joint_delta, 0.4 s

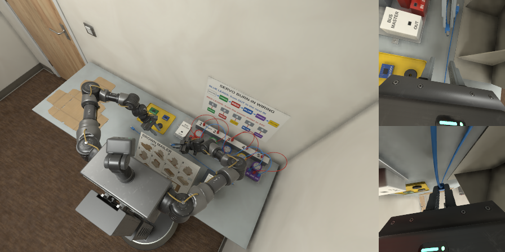R joints 75 27 -110 98 -21 17 -125, 442 10 67, -21 79 -58, -97 -26 1, 14. L joints 83 49 -100 120 -47 2 67, 441 155 125, 0 -57 -82, -100 0 0, 34. Torso joints 759. Base. Camera -38 -296 1404, 44 20 -88, 51 -86 6

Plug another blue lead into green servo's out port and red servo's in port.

R613507571619452445673486 L496500499498502498496500 T503 B500500500
